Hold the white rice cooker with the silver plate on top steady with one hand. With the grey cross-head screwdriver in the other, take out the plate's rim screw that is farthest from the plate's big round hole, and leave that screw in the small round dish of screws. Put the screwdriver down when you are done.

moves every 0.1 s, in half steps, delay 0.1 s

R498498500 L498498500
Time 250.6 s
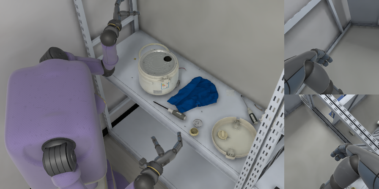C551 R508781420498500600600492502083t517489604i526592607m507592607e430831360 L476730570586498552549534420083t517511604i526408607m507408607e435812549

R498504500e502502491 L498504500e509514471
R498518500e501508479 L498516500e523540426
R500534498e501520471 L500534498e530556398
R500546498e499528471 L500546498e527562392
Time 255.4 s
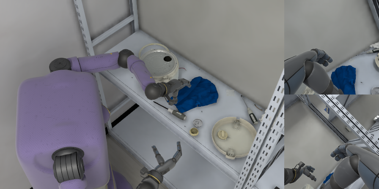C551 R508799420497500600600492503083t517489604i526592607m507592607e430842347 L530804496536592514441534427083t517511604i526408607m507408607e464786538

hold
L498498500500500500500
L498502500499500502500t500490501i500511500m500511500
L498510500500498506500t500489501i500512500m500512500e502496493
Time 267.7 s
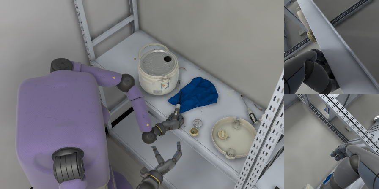C551 R508799420497500600600492503083t520491605i526593606m507593606e430843347 L525854498526514596404509525022t518479605i526441607m507441607e462808518

Rt547562483i500531485m500531485
Rt532570470i500532477m500532477
Rt511553473i500521481m500521481
Rt497530483
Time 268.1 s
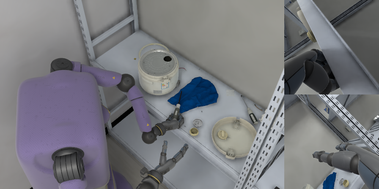C551 R508799420497500600600492503058t568552587i526626589m507626589e430843347 L525854498526514596404509525022t518479605i526441607m507441607e462808518

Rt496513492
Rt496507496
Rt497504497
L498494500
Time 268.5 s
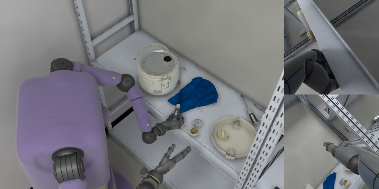C551 R508799420497500600600492503044t564573575i526632581m507632581e430843347 L525854498526514596404509525022t518479605i526441607m507441607e462808518

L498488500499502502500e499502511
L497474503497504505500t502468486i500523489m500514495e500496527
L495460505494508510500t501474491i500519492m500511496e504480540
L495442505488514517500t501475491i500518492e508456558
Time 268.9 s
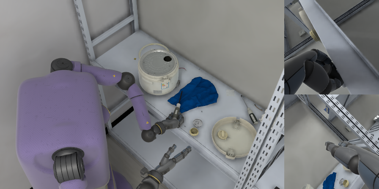C551 R508799420497500600600492503042t562574573i526632581m507632581e430843347 L525851498528516595404506527022t518479605i526441607m507441607e462808521

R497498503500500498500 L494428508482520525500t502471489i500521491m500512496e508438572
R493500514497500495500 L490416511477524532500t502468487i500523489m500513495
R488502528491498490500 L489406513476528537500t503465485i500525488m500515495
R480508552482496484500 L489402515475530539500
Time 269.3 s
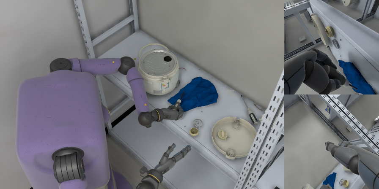C551 R507799422497502600599489503042t562574573i526632581m507632581e430843347 L524836499537536586410492542022t517479605i526442607m507441607e463796536

R475514574473494476500 L489402515473530540500e476430578
R467518593469492468500 L487402516473530540500
R464520604464492464500 L486400518473530542500
R462522611462492462500 L483396523473530542500
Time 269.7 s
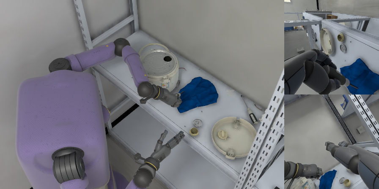C551 R502804438495522597595472512042t562574573i526632581m507632581e435844351 L522816501540563567427478564021t517479605i526442607m507442607e458781553

R462522612462492462500 L480394528473530542500
R460522611462490462500 L477394531473532542500
R462522611462490462500 L477392531471532542500
R462524611462492462500 L475394531471530540500
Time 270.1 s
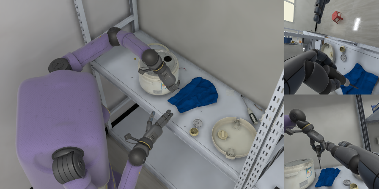C551 R494810462499550587583452529042t562574573i526632581m507632581e444847365 L517794507530585543451475584021t517479605i526442607m507442607e452771562

R461524609464492462500 L471400532473530540500
R459524609464492462500 L461408541476530537500
R459524609462492462500e550480584 L452416549478528534500e491462498
R460526611462492462500e552470586 L445432559481524532500e485468508
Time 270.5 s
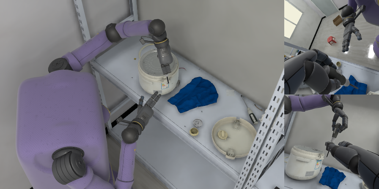C551 R486817485511570570565442548042t562574573i526632581m507632581e452848385 L510774514511597520478483596021t517479605i526442607m507442607e451765562

R461526609464492464500e537468592 L440450564482520527500e483486516
R461526600468492469500 L439470562487516522500e480504526
R463522594472492472500e525464582 L441484560490512517500e475508533
R470520578478494479500e534454564 L450500547495508512500e471508534
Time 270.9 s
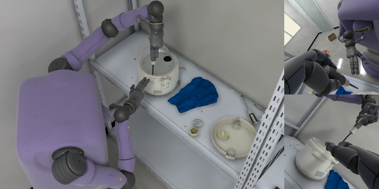C551 R478823510529582549545443569042t562574573i526632581m507632581e462840409 L496765529494600506495494600021t517479605i526442607m507442607e444762568

R475520566484496483500e537448550 L462510536496504507500e473510531
R481516550491498490500e530456538 L474514521499502504500
R485512539495498495500e522464530 L485516508
R490508525497498497500e515472521 L494510500500500502500
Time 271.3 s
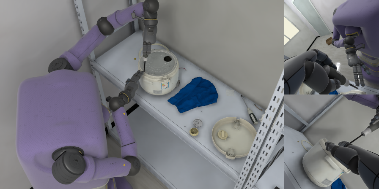C551 R474828522535583543539446575042t562574573i526632581m507632581e468830418 L490769535491599504498495600021t517479605i526442607m507442607e440764574

R491504515e510480514 L497504497
R495502505500500500500 L497502497
R498496500500500500500
Lt505465484
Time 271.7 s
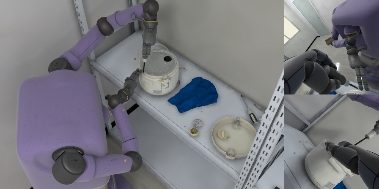C551 R473828525536583542538446575042t562574573i526632581m507632581e469828420 L490770535490599504498496600021t517479605i526442607m507442607e439765575

hold
R497498497
hold
R497498495
R495496495 L499496494
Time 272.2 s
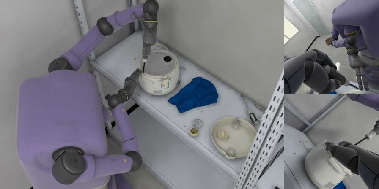C551 R473828525536583542538446575042t562574573i526632581m507632581e469828420 L490770535490599504498496600021t517479605i526442607m507442607e439765575

L498496492
R497496497
L497496497
hold
R500498498 L498496499501500498500
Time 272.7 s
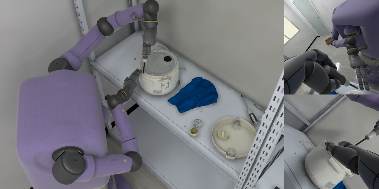C551 R473828524536583542538446575042t562574573i526632581m507632581e469828420 L490770535490599504498496600021t517479605i526442607m507442607e439765574

R502498501e510488500 L498496500500500492500
R505498505e515482502 L500498502501502487500
R510500508e515480502 L501500504502502485500
R513500509e513480503 L500500502502500485500
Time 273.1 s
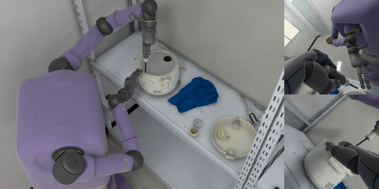C551 R474829526536583542538446575042t562574573i526632581m507632581e471825420 L490770536498600505498495600021t517479605i526442607m507442607e438765576

R513500509e512480505 L498500499
R510500508e512480505 L497502497
R508500506e511480503
R505498503e509484504
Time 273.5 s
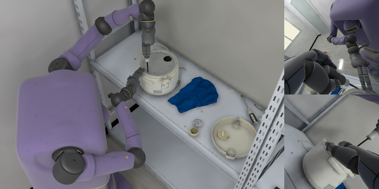C551 R477829528536583542538446575042t562574573i526632581m507632581e473822421 L491771536502600506497494600021t517479605i526442607m507442607e437766577

R500498500
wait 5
R500496498
hold
hold
hold
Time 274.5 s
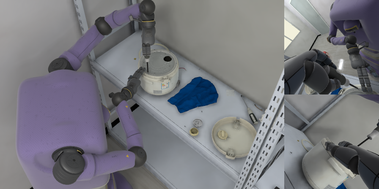C551 R478829529536583542538446575042t562574573i526632581m507632581e474820421 L491771536502600506497494600021t517479605i526442607m507442607e437766577

R500500498i500495506m500495506e504492501
R500502498e508486500
R500502498i500495506m500495506e510486500
R500502498i500495506m500495506e508488500
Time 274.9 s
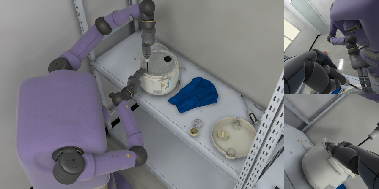C551 R478830529536583542538446575038t562574573i526628586m507628586e475819421 L491771536502600506497494600021t517479605i526442607m507442607e437766577

Ri500495506m500495506e504492499
Ri500499501m500498502
Rt500501500i500498502m500498502
Rt498502500
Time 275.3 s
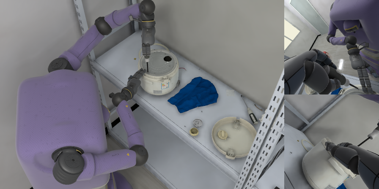C551 R478830529536583543538445575036t562574573i526626590m507626590e476817421 L491770536502600506497494600021t517479605i526442607m507442607e437766577

Rt497502499
Rt498501499
Rt498501499
hold
Rt499501500
Rt499501500
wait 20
L498498499
L500500498
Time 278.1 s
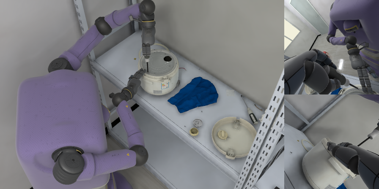C551 R478830529536583543538445575033t558577572i526626589m507626589e476817421 L491771536502600506497494600021t517479605i526442607m507442607e437766577

L500502498
L499504496
L499504496
L500502498
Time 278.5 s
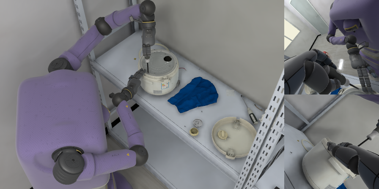C551 R478830529536583543538445575033t558577572i526626589m507626589e476817421 L491772536502600506497494600021t517479605i526442607m507442607e437766577

L498504499
L498506499
L500508500
L500512500t506465484m500514494
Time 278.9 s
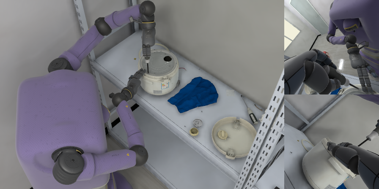C551 R478830529536583543538445575033t558577572i526626589m507626589e476817421 L491772536502600505497495600021t517479605i526442607m507442607e436767577

L500514500502500500500
L500516502
L502516501500494502500
L502516501500486502500
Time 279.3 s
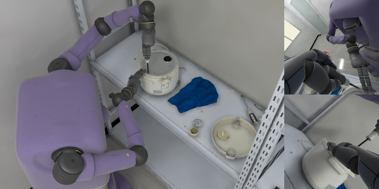C551 R478830529536583543538445575033t558577572i526626589m507626589e476817421 L491773536503600506497495600021t517479605i526442606m507442606e436767578

L502516501502476501500t504465484
L505516503502466501500
L505516503500458502500
L505516503500456502500
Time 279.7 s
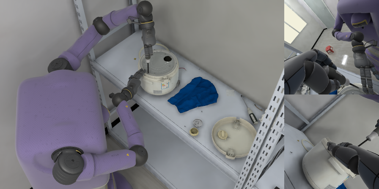C551 R478830529536583543538445575033t558577572i526626589m507626589e476817421 L492773537502600506478495597021t515479605i526442606m507442606e434767579

L505514503500450502500
L505512503502442501500e472498519
L503510505502428501500e466490519
L503508505500416502500
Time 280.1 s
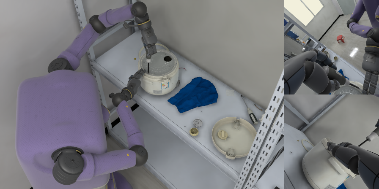C551 R478830529536583543538445575033t558577572i526626589m507626589e476817421 L493772537499600506443495582021t514479605i526442606m507442606e429767582

L503506505500410502500
L502504508502408501500
L502504508502406500500
L500506508500406500500
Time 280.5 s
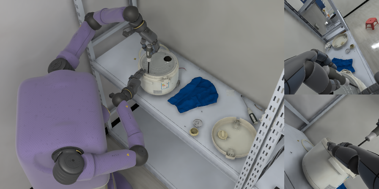C551 R478830529536583543538445575033t558577572i526626589m507626589e476817421 L494772539495600503403494522021t516479605i526442606m507442606e423763585

L498506509500406502500e509474487
L496506509502406501500
L494504508502406501500
L491504506502406501500e520458472
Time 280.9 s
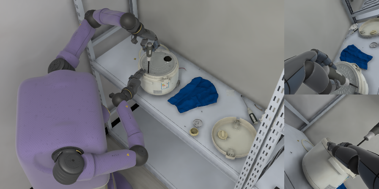C551 R478830529536583543538445575033t558577572i526626589m507626589e476817421 L494772541494600499407494464021t516479605i526442606m507442606e425759582

L491506506502406501500e512434464
L489506505502406501500e506424457
L486506503502406501500e510426448
Ri500498502m500498502 L486506503502406501500e510428440
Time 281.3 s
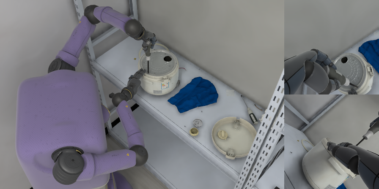C551 R478830529536583543538445575033t558577572i526626589m507626589e476817421 L492772542496600495451494413021t516479605i526442606m507442606e428746575

L488506501500406502500e510430434
L487504499500406502500e511434427
L487504497502404501500e519456434
L486504495502406500500t506464484m500513495e525476444
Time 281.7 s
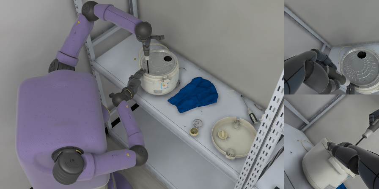C551 R478830529536583542538445575032t558577572i526626590m507626589e476817421 L490772543500600493525493403021t516479605i526442606m507442606e430729558

L488504493502410500500e524480447
L488504493502416501500e519482446
Ri500498502m500498502 L492504492500436502500e516488457
R498498499i500498502m500498502 L494502493500458500500e512494472
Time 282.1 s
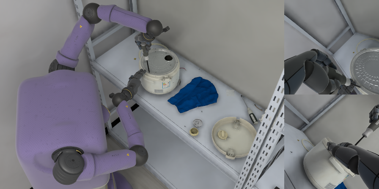C551 R478830529536583542538446575032t558577572i526625590m507625590e476817421 L488772542503600494571493430021t516479605i526442606m507442606e433725550

L497500497500478500500e508498484
Ri500498502m500498502 L498498499
L497492497
Ri500498502m500498502 L495488497e502492485
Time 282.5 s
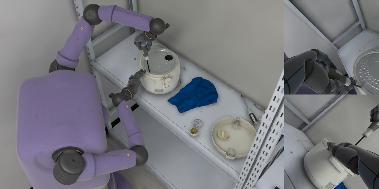C551 R478830529536583542538446575031t558577572i526624591m507624591e476818421 L488772542504600494580493440021t517479605i526442606m507442606e434724547

Ri500498502m500498502 L495486497e502492483
Ri500498502m500498502 L497488497e503496487
Ri500498502m500498502
hold
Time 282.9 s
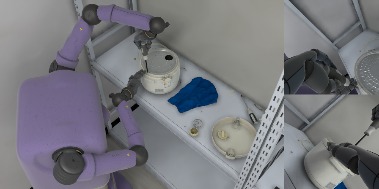C551 R478830529536583542538446575029t558577572i526622593m507622593e476818421 L488770542504600494580493440021t517479605i526442606m507442606e433722544

Ri500498501m500498501 L497496497
Ri500498501m500498501
Ri500498502m500498502
Ri500497503m500497503
Ri500497503m500497503
L500498498500504500500
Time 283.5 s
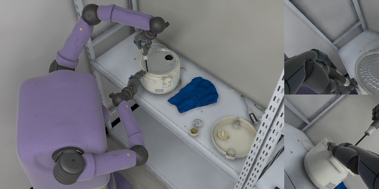C551 R478830529536583542538446575026t558577572i526619596m507619596e476817421 L488770541504600494580493440021t517479605i526442606m507442606e433722544

L505496503500516500500
L510496508500536500500
L515494511500562500500
L517494512500582500500e483496521
